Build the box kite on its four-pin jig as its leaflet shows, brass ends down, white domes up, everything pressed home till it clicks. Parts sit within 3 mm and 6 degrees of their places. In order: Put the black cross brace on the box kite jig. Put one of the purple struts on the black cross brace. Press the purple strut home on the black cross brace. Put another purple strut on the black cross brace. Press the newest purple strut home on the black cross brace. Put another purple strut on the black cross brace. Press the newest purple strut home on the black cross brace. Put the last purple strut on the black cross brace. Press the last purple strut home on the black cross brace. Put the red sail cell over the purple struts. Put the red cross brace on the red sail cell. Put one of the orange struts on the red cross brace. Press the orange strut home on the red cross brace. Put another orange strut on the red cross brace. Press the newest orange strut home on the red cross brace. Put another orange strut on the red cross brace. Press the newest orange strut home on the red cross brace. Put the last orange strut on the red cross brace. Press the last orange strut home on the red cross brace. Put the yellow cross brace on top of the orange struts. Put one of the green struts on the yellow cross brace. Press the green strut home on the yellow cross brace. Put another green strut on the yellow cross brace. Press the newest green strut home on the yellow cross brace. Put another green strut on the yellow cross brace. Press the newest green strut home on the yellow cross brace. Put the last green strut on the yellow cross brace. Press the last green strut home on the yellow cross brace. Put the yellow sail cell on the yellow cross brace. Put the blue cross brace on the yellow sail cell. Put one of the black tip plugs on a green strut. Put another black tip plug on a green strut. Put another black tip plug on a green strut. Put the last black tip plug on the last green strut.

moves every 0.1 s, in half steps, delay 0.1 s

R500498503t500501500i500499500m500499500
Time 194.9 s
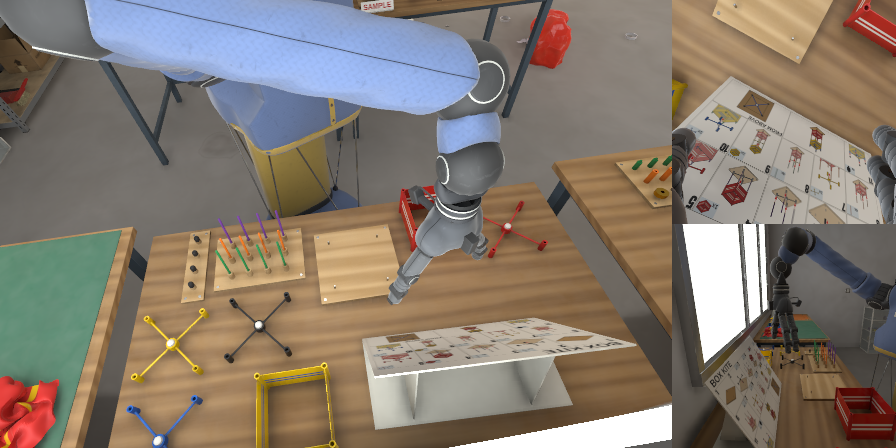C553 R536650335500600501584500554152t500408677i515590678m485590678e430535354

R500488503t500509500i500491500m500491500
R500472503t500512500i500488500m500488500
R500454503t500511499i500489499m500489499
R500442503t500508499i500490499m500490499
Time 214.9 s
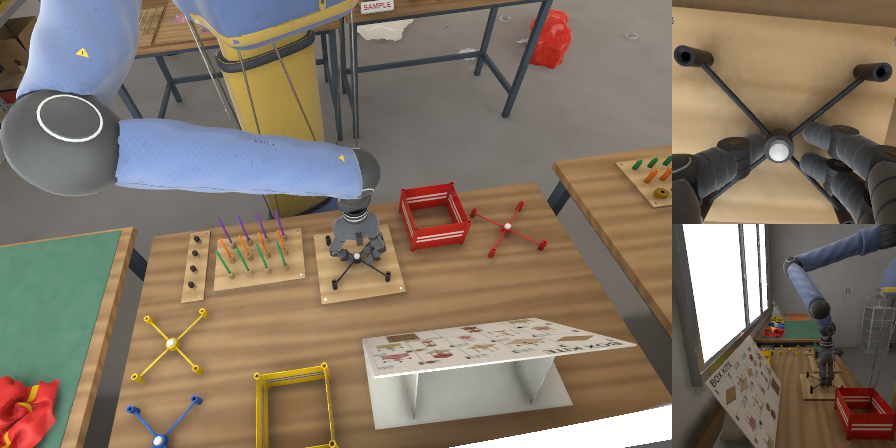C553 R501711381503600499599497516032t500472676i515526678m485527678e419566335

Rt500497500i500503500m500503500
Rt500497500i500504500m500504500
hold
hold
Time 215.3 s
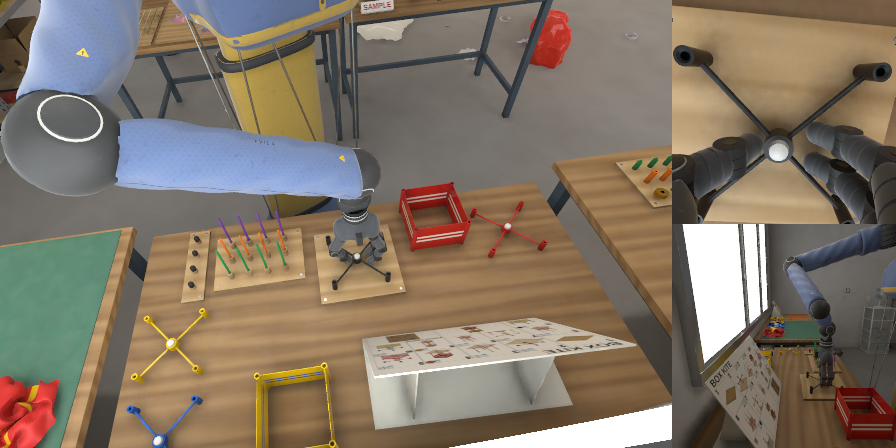C553 R501711381503600499599497516040t500469676i515531678m485531678e419566335

Rt500499500
hold
R500496503t500499500
hold
R500492503
R500480503
R500466503
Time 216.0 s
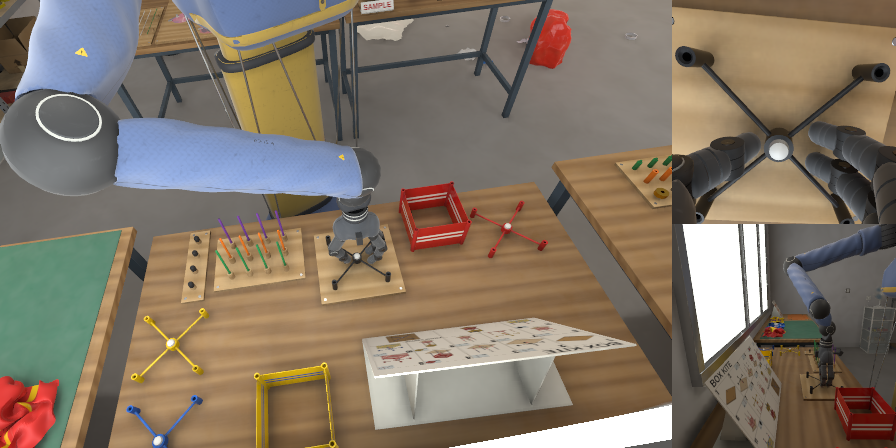C553 R501709381503600499599497515041t500467676i515531678m485531678e419565335

R500452503
R502446501
R502454501e498470493
R499468502
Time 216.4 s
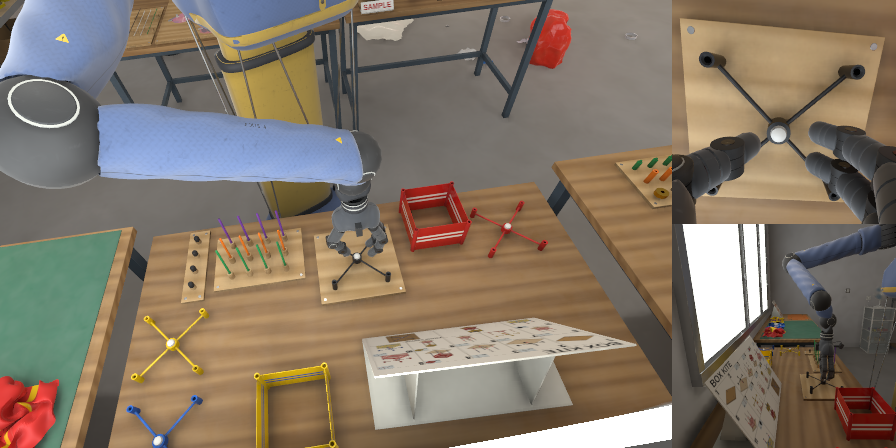C553 R501699381503600499599497516041t500467676i515531678m485531678e417560334

R500482503
hold
hold
hold
hold
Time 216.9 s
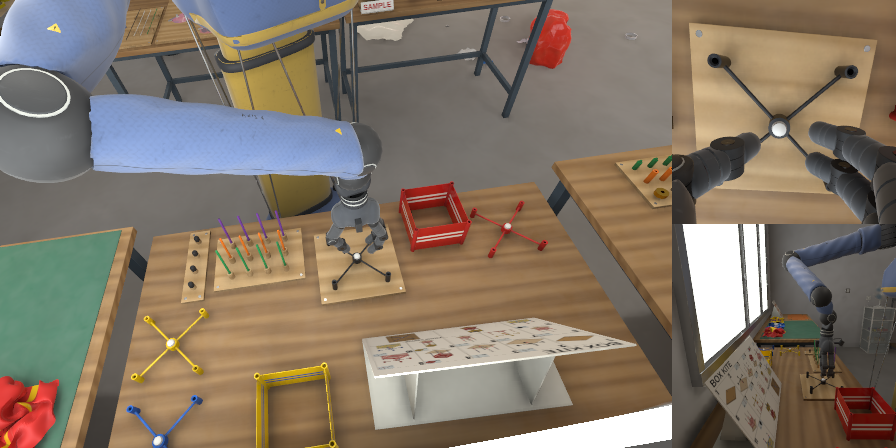C553 R501697381503600499599497516041t500467676i515531678m485531678e417558333

B499501500
B493507500
B483516500
R502494507 B472526500
B464533500
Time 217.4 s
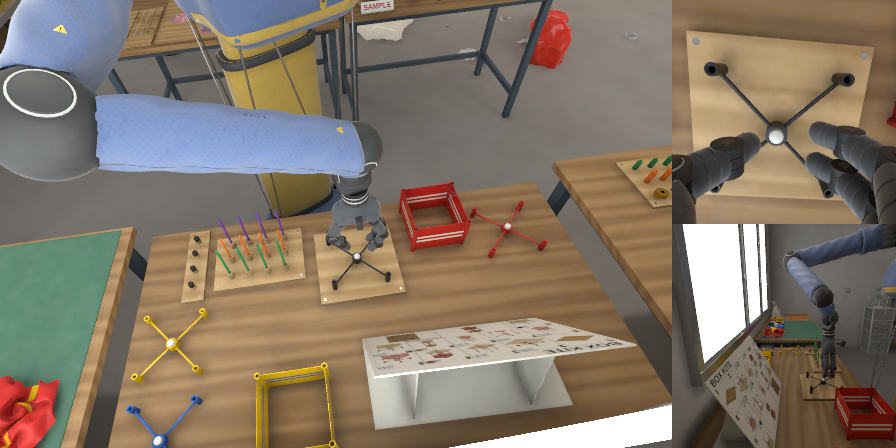C553 R502698387503600500599497515041t500467676i515531678m485531678e420558342

B460537500
B459538501
B462535501
B470529500
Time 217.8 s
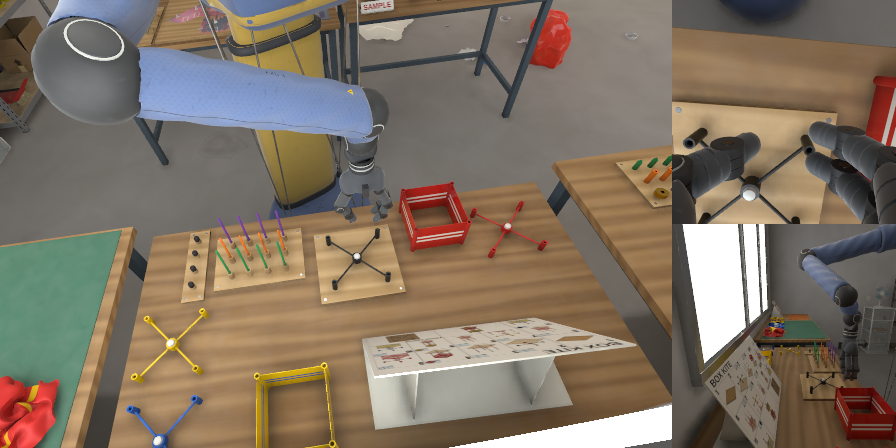C553 R507697411503600499599497516041t500467676i515531678m485531678e424558365

B480519500
B490509500
hold
hold
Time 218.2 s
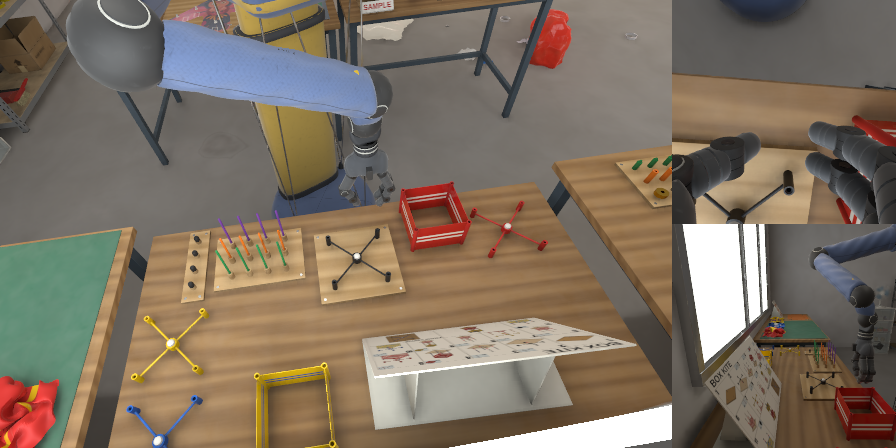C553 R509697420503600499599498516041t500467676i515531678m485531678e425558372

hold
hold
R482484501t500503500i500496500m500495500
R459476490500500500500t500511500i500488500m500488500
